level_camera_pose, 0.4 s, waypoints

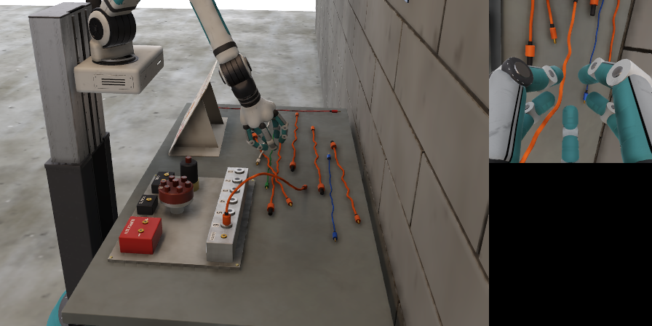R 82 600 1429, 42 88 23, 64 -10 -76, 35, tips 0 -26 147, 25 -8 147, 15 21 146, -15 21 146, -24 -8 146. Base. Camera 832, 0 42 91, 100 0 0
R520650607542588523564490424035t500500500i500500500m500500500r500500500l500500500 B500500500

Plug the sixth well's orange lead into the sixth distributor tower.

R536654626529592526535515408036r500499500l500501500
